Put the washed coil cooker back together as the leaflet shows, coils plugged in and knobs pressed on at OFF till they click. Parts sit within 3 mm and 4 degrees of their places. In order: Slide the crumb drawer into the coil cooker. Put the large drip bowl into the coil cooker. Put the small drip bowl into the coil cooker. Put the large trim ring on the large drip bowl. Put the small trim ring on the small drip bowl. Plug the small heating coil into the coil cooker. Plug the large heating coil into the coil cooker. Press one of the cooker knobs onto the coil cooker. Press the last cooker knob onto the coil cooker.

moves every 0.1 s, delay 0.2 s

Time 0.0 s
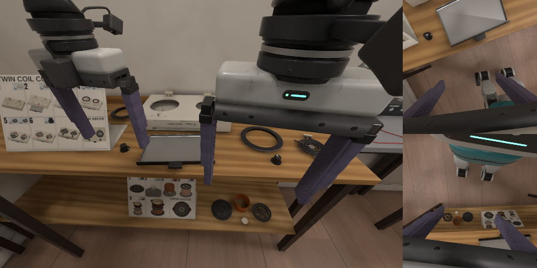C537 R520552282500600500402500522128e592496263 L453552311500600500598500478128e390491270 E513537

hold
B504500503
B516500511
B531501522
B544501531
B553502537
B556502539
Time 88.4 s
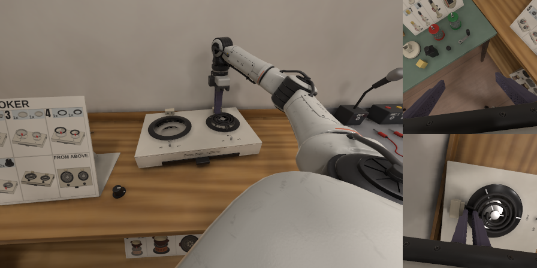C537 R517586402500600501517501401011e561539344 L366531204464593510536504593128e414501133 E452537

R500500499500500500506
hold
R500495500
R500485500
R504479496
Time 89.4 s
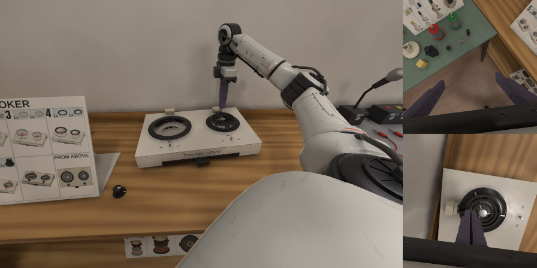C537 R525575394498600501517501401002e572537341 L366531204464593510536504593128e414501134 E452537

R542496477
R544493483498500502500
R538493489
R524494495
R513495499
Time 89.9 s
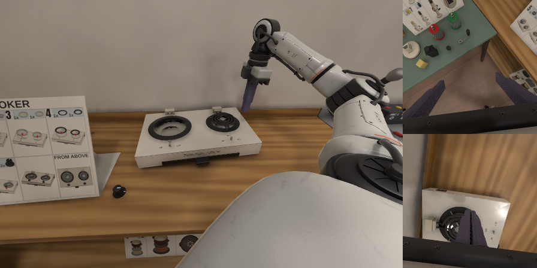C537 R548572384493600500517501401002e593537329 L366531204464593510536504593128e413501134 E452537

R511496500500500499500
R511496500
R512495500500500499500
R511495500e504494496 Le501500500
R511495500e504492494
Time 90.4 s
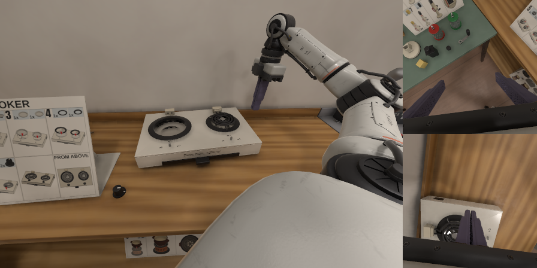C537 R554570383494600500517501402002e595537327 L366531204464593510536504593128e414501134 E452537

R514494500500500499500e505489493
R516489501e504487494
R517487502501500498500e504486494
R517487503e502485496
R518486503500500498500e501484496
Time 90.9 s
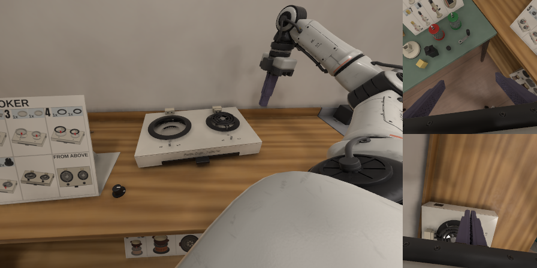C537 R562565384496600500517501401002e597531324 L366530204464593510536504593128e414500134 E452537

R519480504500500498500e499480496
R520473506501500498500e496468495
R518471507501500498500e493461493
R512474506500500498500e489464495
R506481505e489474498
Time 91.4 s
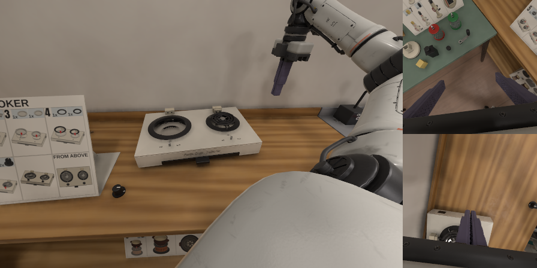C537 R572553386499600500517501402002e596516322 L366530204464593510536504593128e414500134 E452537

R502491503e495489498
R501498501501500500500e501498497
hold
hold
B500500502
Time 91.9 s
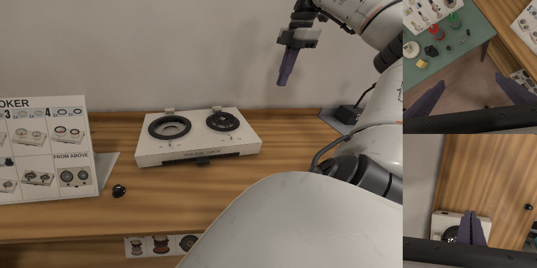C537 R574548388500600501517501402002e593509321 L366531204464593510536504593128e414500134 E452537

B500500509
B500500519
R499500500 L500500499 B500500531
B500500542
R499500500 B500500551
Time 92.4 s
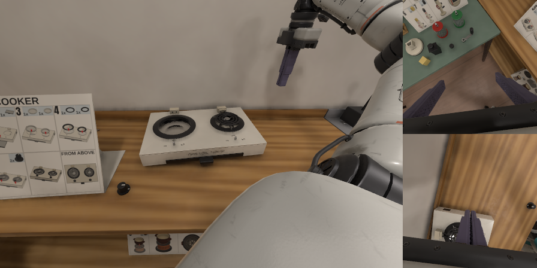C537 R574548388500600501517501402002e593509321 L366530204464593510536504593128e414500134 E452537

R499500500 L500500499 B500500559
B500500566
R499500500 B500500571
B500500575
R499500501 L500500499 B500500577
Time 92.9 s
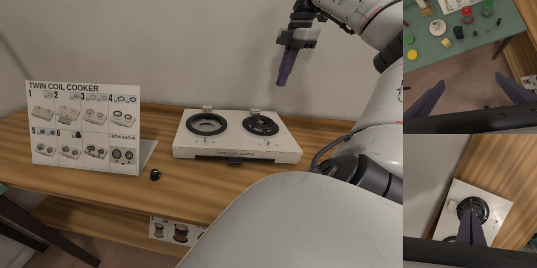C537 R573548388500600501517501402002e593509321 L366530204464593510536504593128e414500133 E452537

B500500577
B500500575
B500500572
B500500567
R501500500 L500500501 B500500560
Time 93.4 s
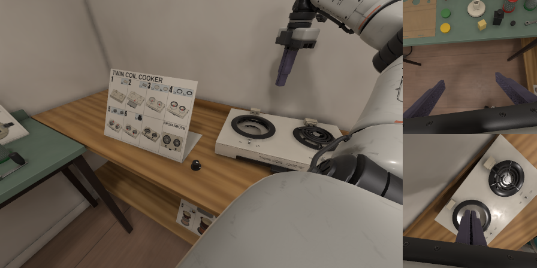C537 R573548388500600500517500402002e593509321 L366531203464593510536504593128e414501133 E452537

B500500552
R501500500 B500500543
B500500533
R501500499 L500500501 B500500522
B500500511
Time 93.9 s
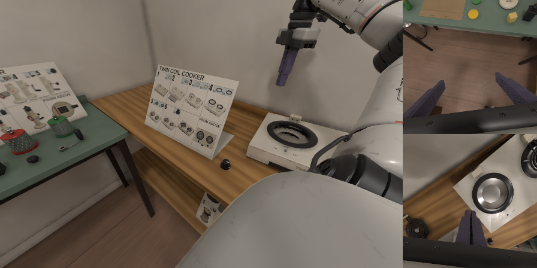C537 R574548388500600501517501402002e593509321 L366531204464593510536504593128e414501133 E452537

R502500500 L500500501 B503500503
B511500499
B521500499
B531500500
R498501501 B540500501
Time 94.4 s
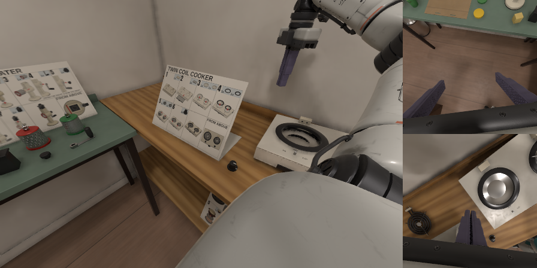C537 R574548388500600501517501402002e593509321 L365530204464593510536504593128e413500134 E452537

B547500500
B553500500
B559500500
B564500500
B566500500
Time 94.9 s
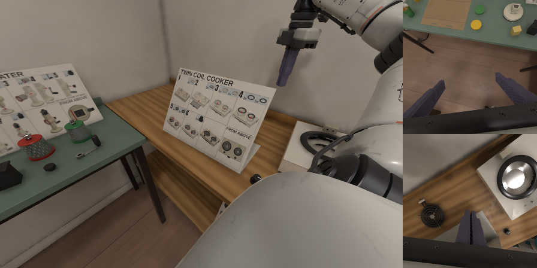C537 R574548388500600501517501402002e593509321 L365530204464593510536504593128e414500134 E452537

B567500501
B567500501
B566500500
B562500500
B557500500
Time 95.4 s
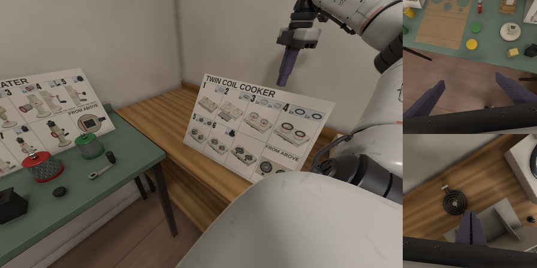C537 R574548388500600501517501402002e593509320 L365531204464593510536504593128e414500134 E452537

B552500500
B545500500
B537500500
B528500500
B518500500
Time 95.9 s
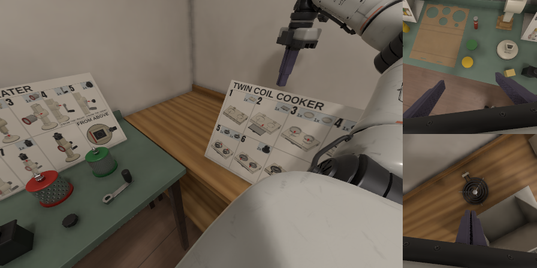C537 R574548388500600501517501402002e593509320 L366531204464593510536504593128e414500133 E452537

B508500500
B502500493
B500500478
R501500500 L501500501 B500500461
L500500502 B500500447
